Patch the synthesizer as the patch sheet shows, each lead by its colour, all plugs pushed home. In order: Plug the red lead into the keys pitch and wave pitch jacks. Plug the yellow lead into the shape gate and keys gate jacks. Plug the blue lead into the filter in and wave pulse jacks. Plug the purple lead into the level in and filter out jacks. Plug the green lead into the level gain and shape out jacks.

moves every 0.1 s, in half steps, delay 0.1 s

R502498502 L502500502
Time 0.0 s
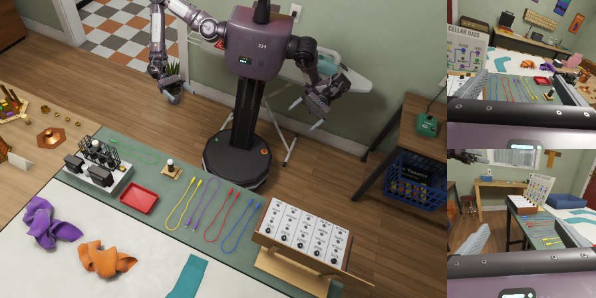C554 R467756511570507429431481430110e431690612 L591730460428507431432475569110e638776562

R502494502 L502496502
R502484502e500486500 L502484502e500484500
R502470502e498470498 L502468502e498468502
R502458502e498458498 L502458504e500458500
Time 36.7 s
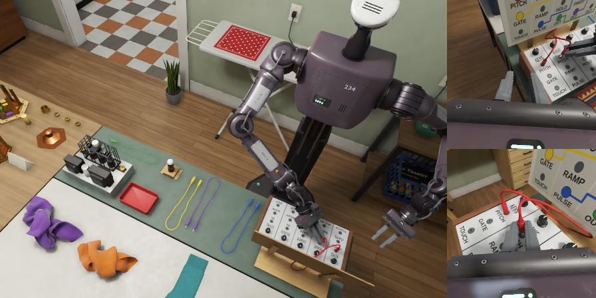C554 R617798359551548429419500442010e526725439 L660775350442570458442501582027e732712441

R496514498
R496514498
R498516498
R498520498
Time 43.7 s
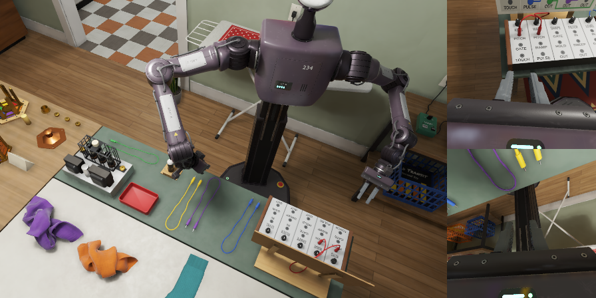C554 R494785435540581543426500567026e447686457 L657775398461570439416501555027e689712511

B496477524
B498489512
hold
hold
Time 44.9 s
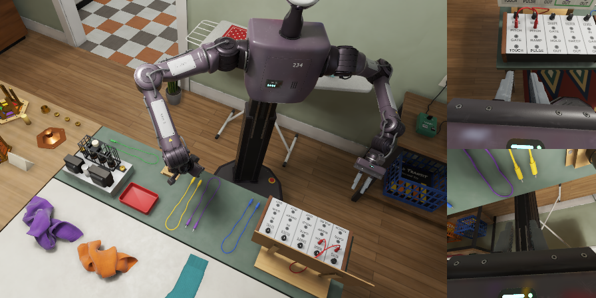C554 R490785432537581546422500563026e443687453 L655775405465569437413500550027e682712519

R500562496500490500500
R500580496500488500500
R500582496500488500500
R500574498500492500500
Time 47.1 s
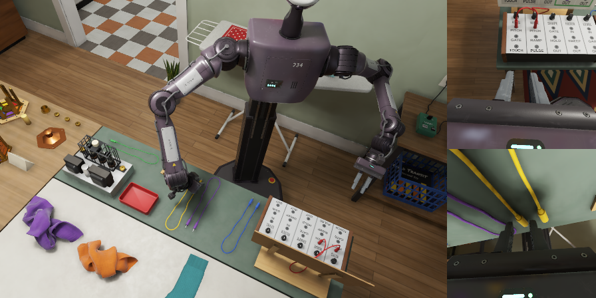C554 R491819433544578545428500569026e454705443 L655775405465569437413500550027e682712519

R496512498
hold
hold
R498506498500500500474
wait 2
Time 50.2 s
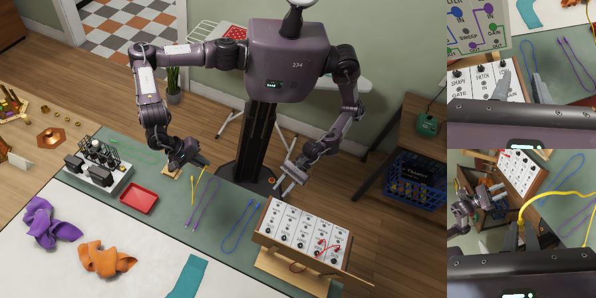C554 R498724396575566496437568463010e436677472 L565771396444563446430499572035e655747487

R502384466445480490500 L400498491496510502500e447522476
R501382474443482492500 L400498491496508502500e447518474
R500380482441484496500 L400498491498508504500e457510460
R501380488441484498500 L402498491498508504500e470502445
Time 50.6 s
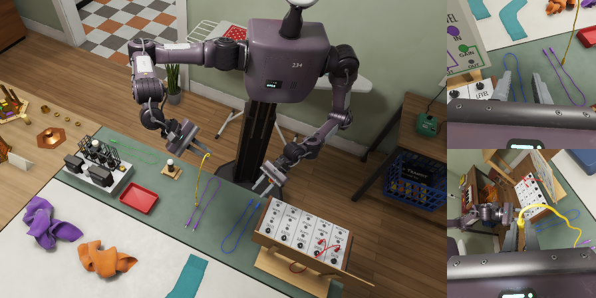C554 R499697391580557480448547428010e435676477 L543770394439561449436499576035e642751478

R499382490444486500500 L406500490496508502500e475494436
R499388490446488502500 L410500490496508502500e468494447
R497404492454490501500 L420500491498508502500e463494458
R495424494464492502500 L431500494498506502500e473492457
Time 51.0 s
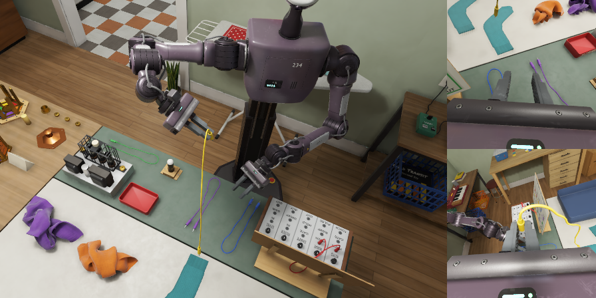C554 R500672390582546466456513411010e435675480 L524770393435558452440500580035e634750465

R495448494474496501500 L449500494498504502500e482492468
R499470494484498500500 L467502496
R500486496492498501500 L482502498
hold
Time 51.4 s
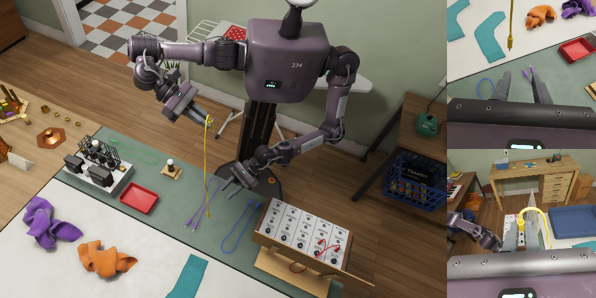C554 R500663390582542462458500409010e435675480 L516769392434557452442500581035e630748460

hold
hold
hold
hold
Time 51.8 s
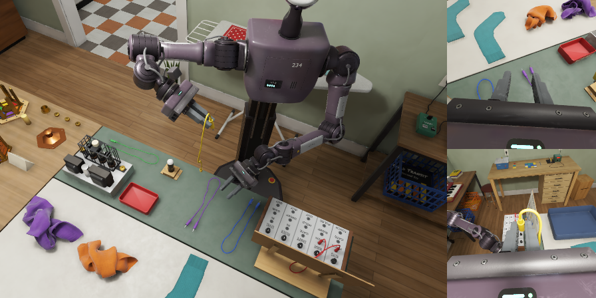C554 R500663390582542462458500409010e435675480 L516769392433557452442500581035e630748460

R493504495
hold
hold
R498504496
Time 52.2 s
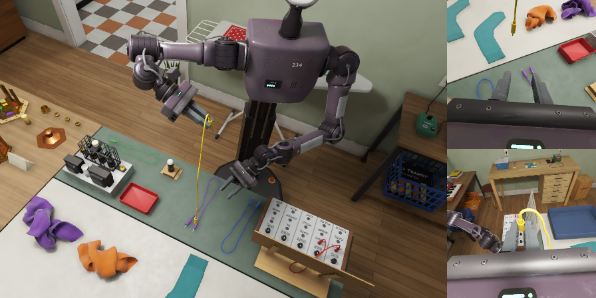C554 R499664389582542462458500409010e435675479 L516769392433557452442500581035e630748460

hold
hold
hold
hold
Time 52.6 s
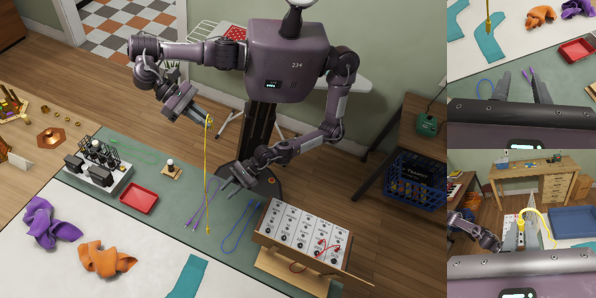C554 R499664389582542462458500409010e435675479 L516769392433557452442500581035e630748460

hold
hold
hold
hold
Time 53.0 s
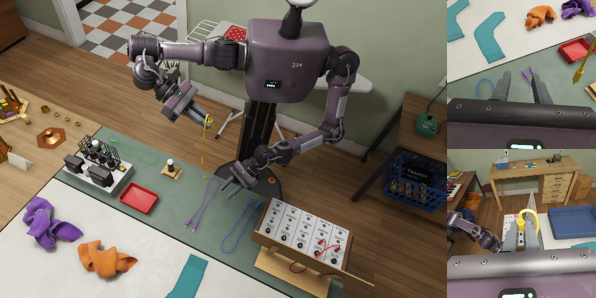C554 R499664389582542462458500409010e435675479 L516769392433557452442500581035e630748460

hold
hold
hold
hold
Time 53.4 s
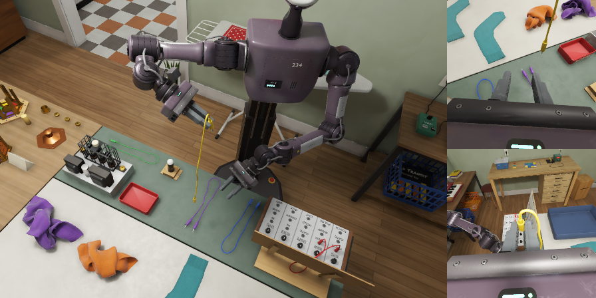C554 R499664389582542462458500409010e435675479 L516769392433557452442500581035e630748460

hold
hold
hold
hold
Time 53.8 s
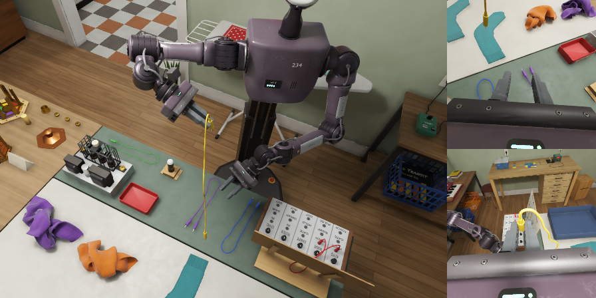C554 R499664389582542462458500409010e435675479 L516769392433557452442500581035e630748460

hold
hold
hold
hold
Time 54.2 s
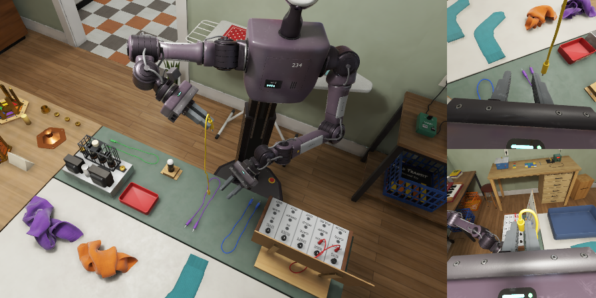C554 R499664389582542462458500409010e435675479 L516769392433557452442500581035e630748460

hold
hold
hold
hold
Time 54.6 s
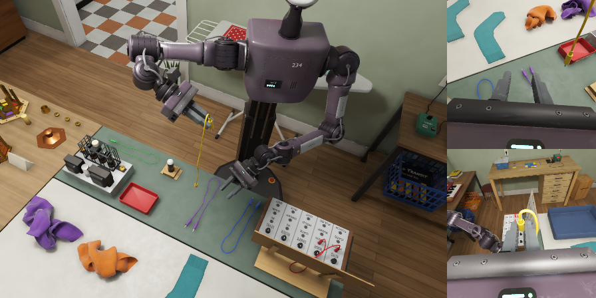C554 R499664389582542462458500409010e435675479 L516769392433557452442500581035e630748460

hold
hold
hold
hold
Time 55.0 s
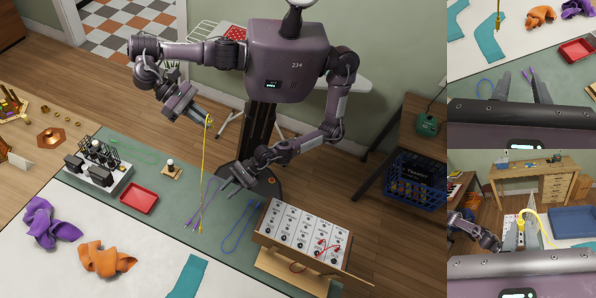C554 R499664389582542462458500409010e435675479 L516769392433557452442500581035e630748460

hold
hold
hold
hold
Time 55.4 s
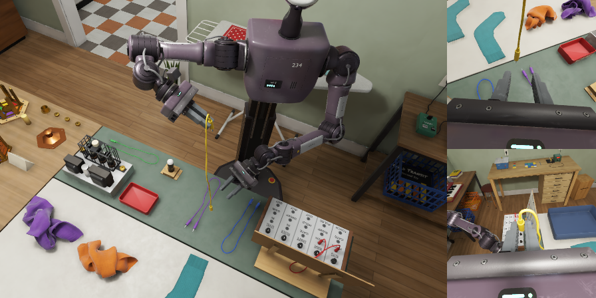C554 R499664389582542462458500409010e435675479 L516769392433557452442500581035e630748460

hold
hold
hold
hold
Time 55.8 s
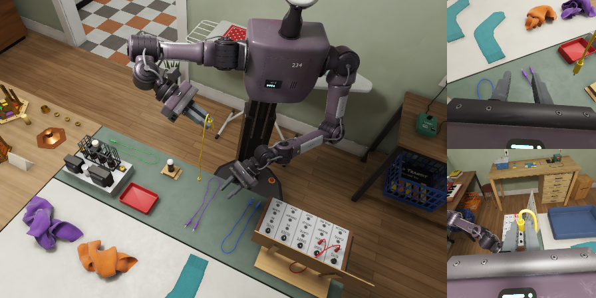C554 R499664389582542462458500409010e435675479 L516769392433557452442500581035e630748460

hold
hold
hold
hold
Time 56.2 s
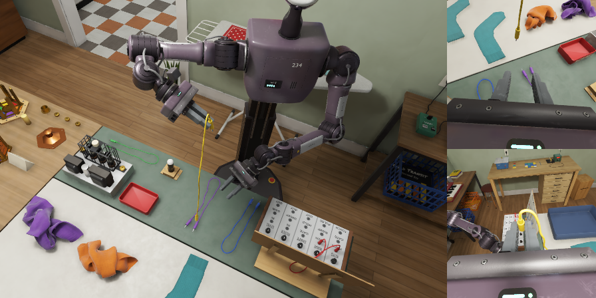C554 R499664389582542462458500409010e435675479 L516769392433557452442500581035e630748460

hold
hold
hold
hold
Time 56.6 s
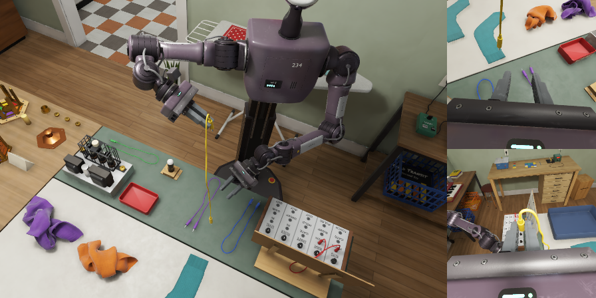C554 R499664389582542462458500409010e435675479 L516769392433557452442500581035e630748460

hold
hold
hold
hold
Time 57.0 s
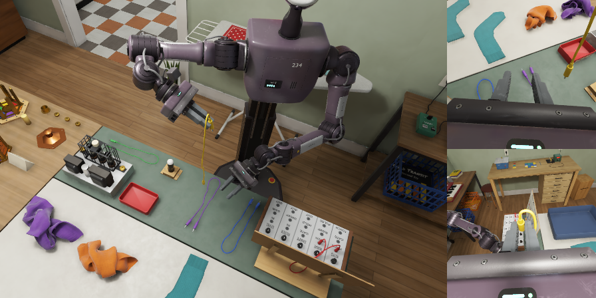C554 R499664389582542462458500409010e435675479 L516769392433557452442500581035e630748460

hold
R488502499
R479502496
R481502470
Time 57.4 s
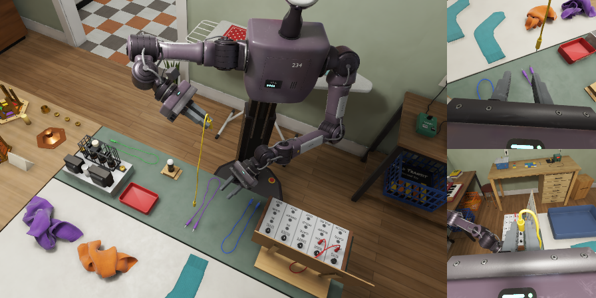C554 R498664389582542462458500409010e435675480 L516769392433557452442500581035e630748460

R489504439
R511504414
R526504411
R532504444
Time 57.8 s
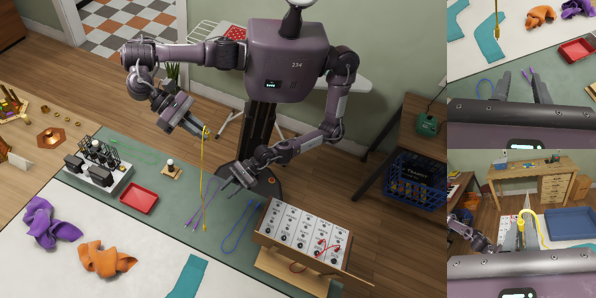C554 R500664374583542463459500409010e438670466 L516769392434557452442500581035e630748460

R527502491
R507500546
R489500580
R476502577
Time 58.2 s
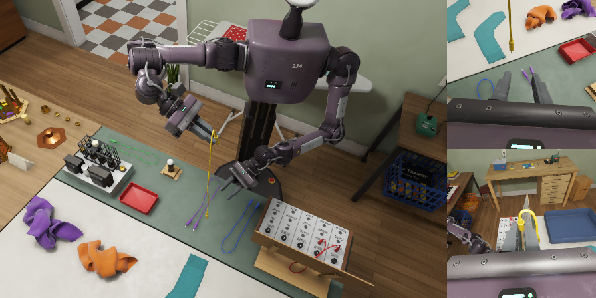C554 R502664381582542462458500409010e436672473 L516769392433557452442500581035e630748460

R476504557
R485506526
hold
hold
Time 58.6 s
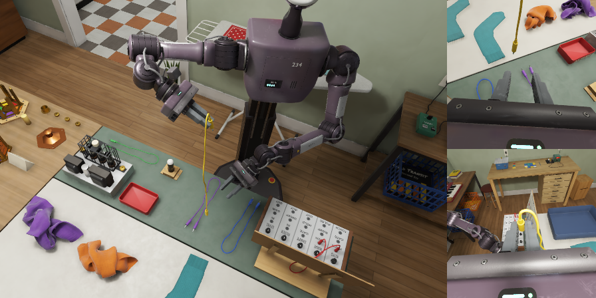C554 R499664389582542462458500409010e435675479 L516769392433557452442500581035e630748460

hold
L498502498
hold
R496500500
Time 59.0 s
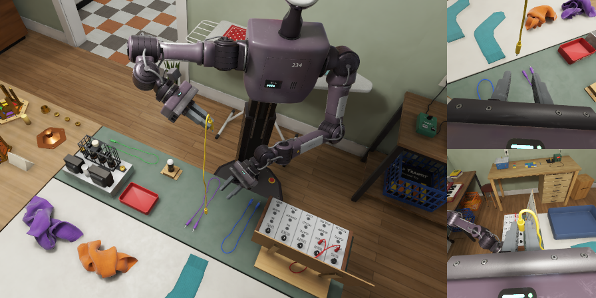C554 R500664389582542462458500409010e435675479 L516769392433557452442500581035e630748460

R496500500
hold
hold
hold
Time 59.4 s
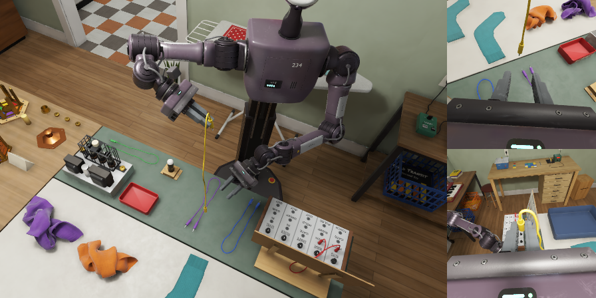C554 R499663390582542462458500409010e435675480 L516769392433557452442500581035e630748460

hold
hold
hold
hold
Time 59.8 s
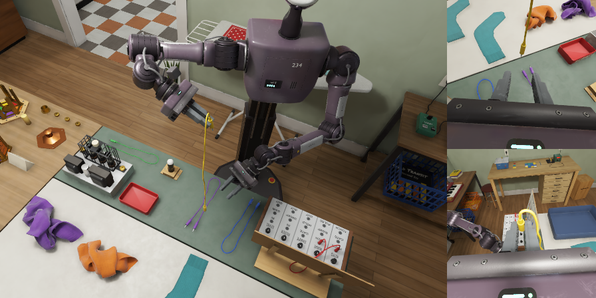C554 R499663390582542462458500409010e435675480 L516769392433557452442500581035e630748460

hold
hold
hold
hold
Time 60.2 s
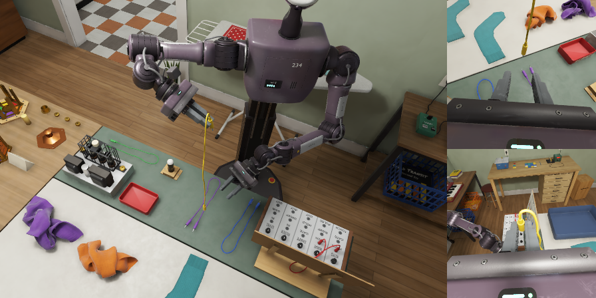C554 R499663390582542462458500409010e435675480 L516769392433557452442500581035e630748460

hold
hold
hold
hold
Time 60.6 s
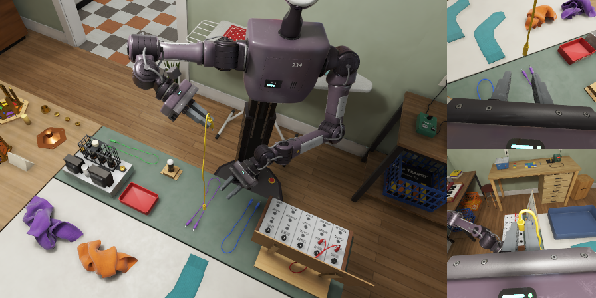C554 R499663390582542462458500409010e435675480 L516769392433557452442500581035e630748460

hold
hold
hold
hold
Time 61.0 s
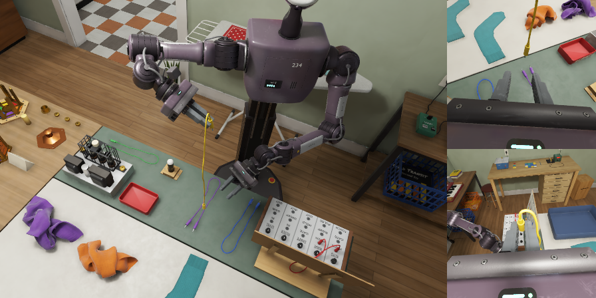C554 R499663390582542462458500409010e435675480 L516769392433557452442500581035e630748460

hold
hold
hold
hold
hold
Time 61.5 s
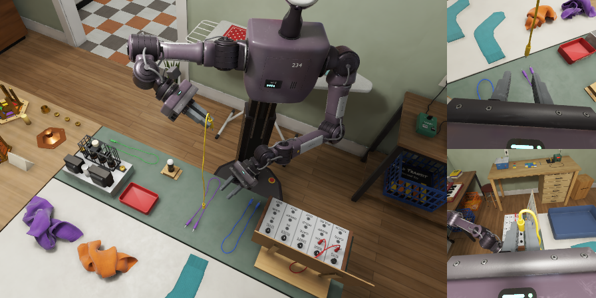C554 R499663390582542462458500409010e435675480 L516769392433557452442500581035e630748460

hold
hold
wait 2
L485510492504502496500
L470516485505502491500
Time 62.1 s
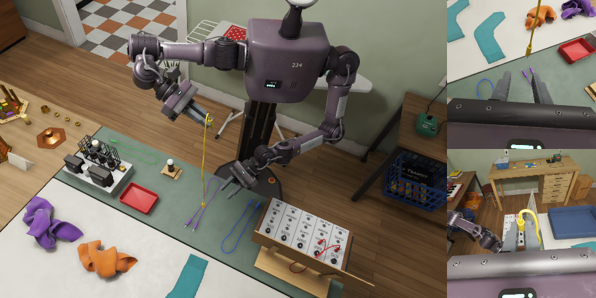C554 R500663390582542462458500409010e435675480 L515770392434559453442500582035e628748459

L451524477509500487500
L439530473512500483500
L438528471510500485500
L445522472507500489500
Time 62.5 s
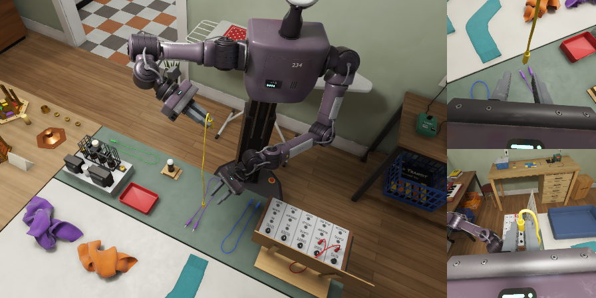C554 R499664390582542462458500409010e435675480 L503775386440568458442500582035e613744451

L457516475503500494500e458474470
L465510478e473476473
L476508481e484484482
L482506486e491490489
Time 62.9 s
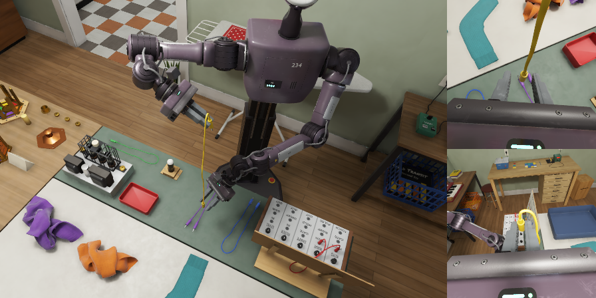C554 R499664390582542462458500409010e435675480 L495777382442571459442500582035e605739445

hold
hold
hold
L500504496500500500466
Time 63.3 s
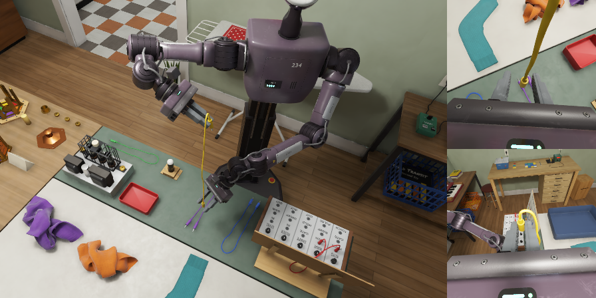C554 R499663390582542462458500409010e435675480 L494777381442571459442500582035e604738444

hold
hold
hold
hold
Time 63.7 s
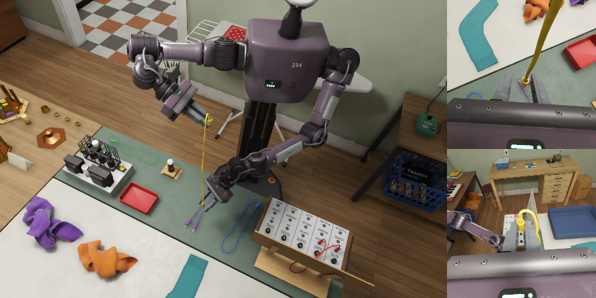C554 R499664390582542462458500409010e435675480 L494777381442571459442500582016e604738444

hold
L498502498
hold
hold
hold
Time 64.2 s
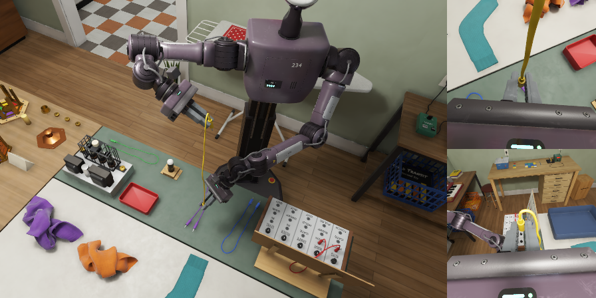C554 R499663390582542462458500409010e435675480 L494777381442571459442500582011e604738444

L513504494
L533504490502496500500
R500502496 L563500485502492500500
L587492482500492500500
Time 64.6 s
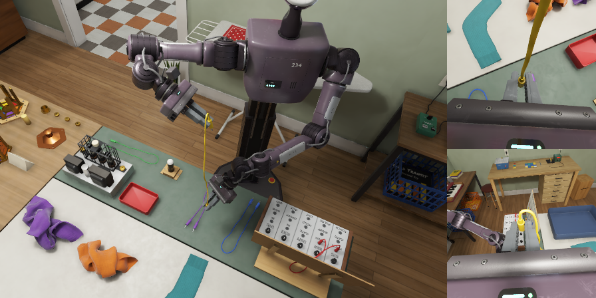C554 R499664390582542462458500409010e435675480 L502777380444571458440500580011e610740445

L604480478500490498500e575524524
R502504496 L608468478502488498500e568522529
R508514495 L606456478502488500500e559518528
R517528492500502500500 L602448477502488500500e547516527
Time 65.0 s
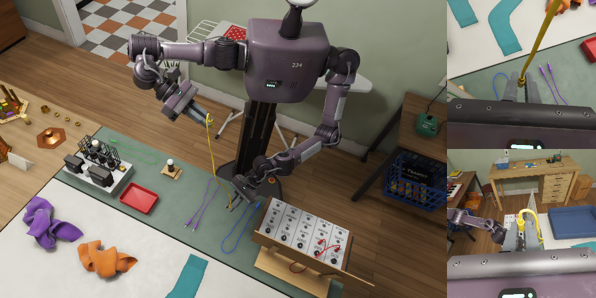C554 R500664390582542462458500409010e435675480 L526769376447571453434500575011e625744450

R537550486502504502500 L604454476500488498500e540514530
R554570480502504504500 L606466476500488498500
R566584479502504504500 L612484476502488500500
R572592478502506504500 L620496475502486500500e548508535
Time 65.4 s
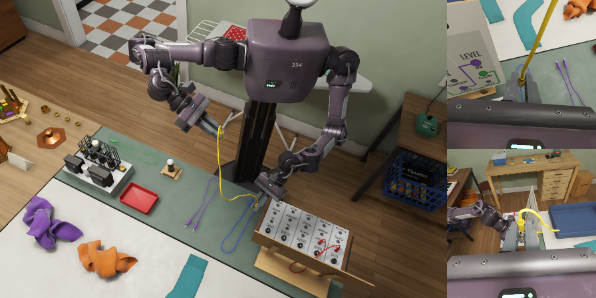C554 R512678387580545461456500410010e434676480 L550761372452571449427500568011e634746455

R574594478502506504500 L620502475500486498500e550506537
R574596478504506504500 L620504477500488498500e554500534
R574596478504506504500 L620504475500486500500e556496532
R574596478502506504500e506496461 L618504475500486500500e556492532
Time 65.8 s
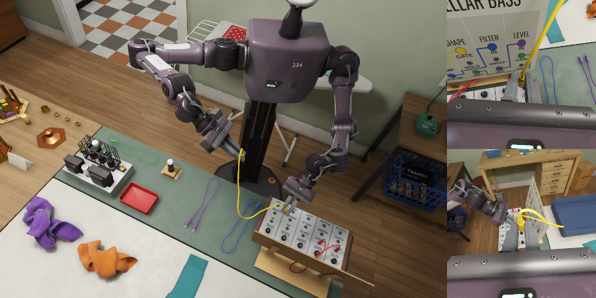C554 R529699383577549459452501412010e435677473 L578760368458571444420500560011e645746462

R574596476503506506500 L618504475500486500500e554490532
R574594476503506506500 L618504477500488500500e552488533
R574596478502508504500 L618504477500488500500e550486533
R572596478502508504500 L618508475500486500500e548484533
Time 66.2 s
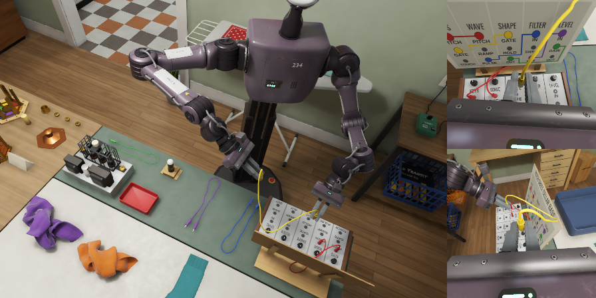C554 R547719379573552456448501415010e440677458 L605760364463571440415500552011e656743467

R572596478502506504500 L612520478500486500500e542488538
R574596476503506506500 L604536478498488500500e535492540
R574596476503506506500 L590550480498490500500e527494541
R574596476502506504500 L575558484500492500500e518496538
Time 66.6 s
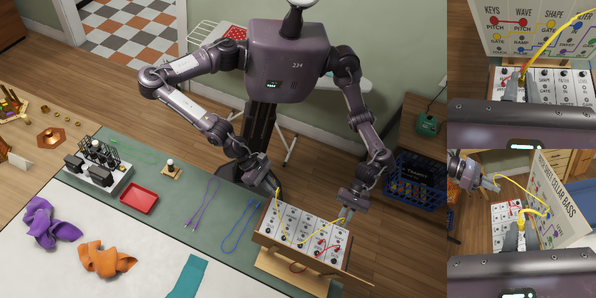C554 R564739375569556454444501417010e451683440 L628767360468570436410500545011e663741473

R574596478502506504500 L551548488500494500500e509500531
R574596478503506506500 L529532493
R574596478503506506500 L511518495500498498500
R574596476502506504500
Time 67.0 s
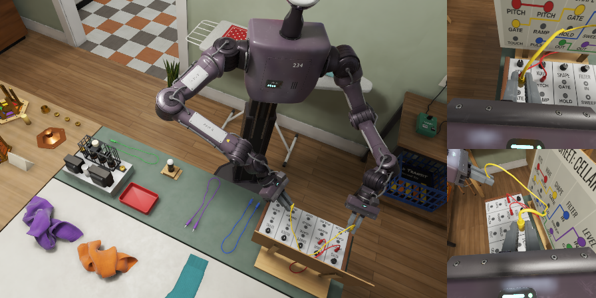C554 R581760371565559453441501420010e468693426 L636774359470570435409500542011e663741475

R574596476500506504500
R572594478501506506500
R561592483502506504500
R547588485502504504500
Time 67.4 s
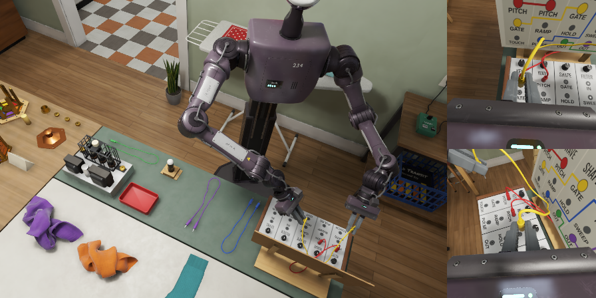C554 R597780367561562451437501422010e487705420 L637774359471570435409501542011e663741475

R525576489500502502500
R509562493
R502546496
R500530496
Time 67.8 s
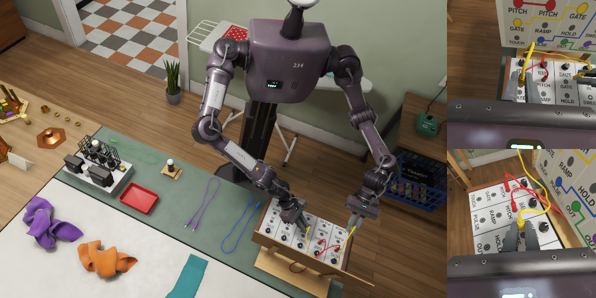C554 R601793366560562450436500423010e496713421 L636774359471570435409501542011e663741475

R498516496
hold
hold
hold
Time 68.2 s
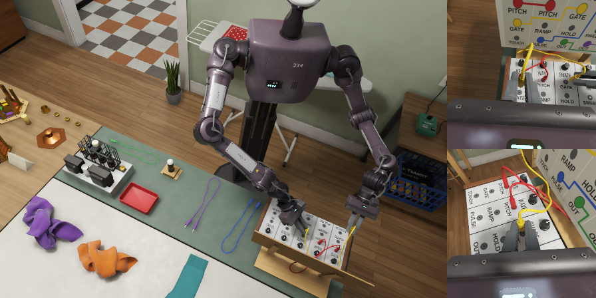C554 R601795366560562450436500423010e496714422 L636774359471570435409501542011e663741475

hold
R500504496
R501504494
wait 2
R498504498
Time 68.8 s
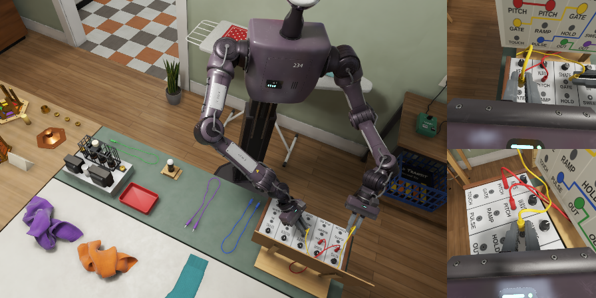C554 R601795366560562450436500423010e497714421 L636774359471570435409501542011e663741475

hold
R498506498500500502500
R498510498
R498512498502500502500
R498514500
R500514498
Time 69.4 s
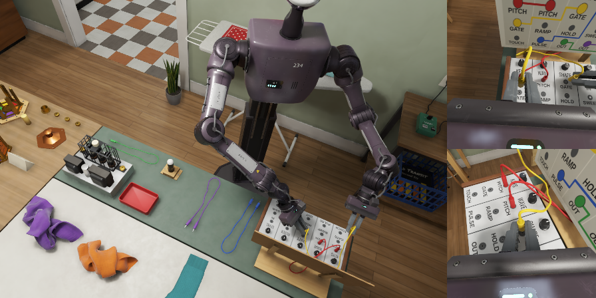C554 R601796366559564451436500423010e497714422 L636774359471570435409501542011e663741475

R500514498
R500514498
R498514498
R498514498
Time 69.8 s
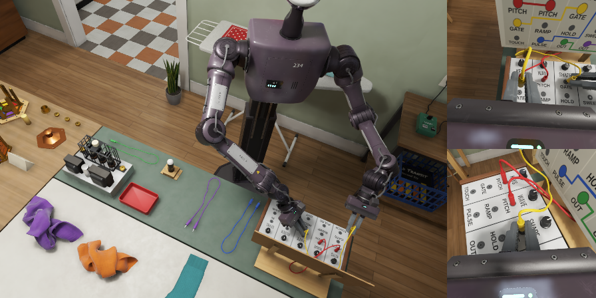C554 R601799366559564451436500423010e499715422 L636774359471570435409501542011e663741475

R498514498
R498514498
R498518498
R498520498
